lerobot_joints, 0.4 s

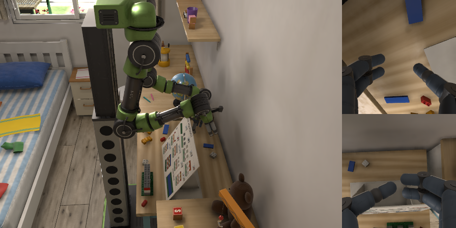R joints 6 -21 137 40 -97 86, 392 -182 363, 40 -4 -92, 3 -100 5, 6, tips 0 -12 129, 12 11 130, -12 11 131. L joints -8 -4 83 27 -96 65, 384 151 107, 3 16 -99, -54 -83 -15, 45, tips 0 32 146, 12 -30 146, -12 -30 146. Torso joints 816. Base. Camera 74 -1263 1305, 8 79 -61, 100 -9 2
{"right_j1.pos": 5.8, "right_j2.pos": -20.8, "right_j3.pos": 137.2, "right_j4.pos": 40.0, "right_j5.pos": -97.4, "right_j6.pos": 85.9, "right_grip.pos": 5, "right_thumb_x.pos": 0.0, "right_thumb_y.pos": -12.1, "right_thumb_z.pos": 129.5, "right_index_x.pos": 11.5, "right_index_y.pos": 10.6, "right_index_z.pos": 130.2, "right_middle_x.pos": -11.5, "right_middle_y.pos": 11.1, "right_middle_z.pos": 130.7, "left_j1.pos": -7.7, "left_j2.pos": -4.2, "left_j3.pos": 83.0, "left_j4.pos": 27.2, "left_j5.pos": -95.5, "left_j6.pos": 65.1, "left_grip.pos": 35, "left_thumb_x.pos": 0.0, "left_thumb_y.pos": 31.6, "left_thumb_z.pos": 146.0, "left_index_x.pos": 11.5, "left_index_y.pos": -30.0, "left_index_z.pos": 146.2, "left_middle_x.pos": -11.5, "left_middle_y.pos": -30.2, "left_middle_z.pos": 146.3, "t1.pos": 815.6, "forward.pos": 0.0, "left.pos": 0.0, "turn_left.pos": 0.0}

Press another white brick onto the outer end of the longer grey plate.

{"right_j1.pos": 5.9, "right_j2.pos": -20.8, "right_j3.pos": 137.3, "right_j4.pos": 40.0, "right_j5.pos": -97.4, "right_j6.pos": 85.9, "right_grip.pos": 5, "right_thumb_x.pos": 0.0, "right_thumb_y.pos": -12.1, "right_thumb_z.pos": 129.8, "right_index_x.pos": 11.5, "right_index_y.pos": 11.2, "right_index_z.pos": 130.6, "right_middle_x.pos": -11.5, "right_middle_y.pos": 11.4, "right_middle_z.pos": 130.9, "left_j1.pos": -15.4, "left_j2.pos": -0.6, "left_j3.pos": 75.6, "left_j4.pos": 36.7, "left_j5.pos": -64.6, "left_j6.pos": 102.2, "left_grip.pos": 35, "left_thumb_x.pos": 0.0, "left_thumb_y.pos": 31.2, "left_thumb_z.pos": 145.3, "left_index_x.pos": 11.5, "left_index_y.pos": -29.4, "left_index_z.pos": 145.5, "left_middle_x.pos": -11.5, "left_middle_y.pos": -30.0, "left_middle_z.pos": 145.6, "t1.pos": 815.6, "forward.pos": -0.2, "left.pos": 0.0, "turn_left.pos": 0.0}
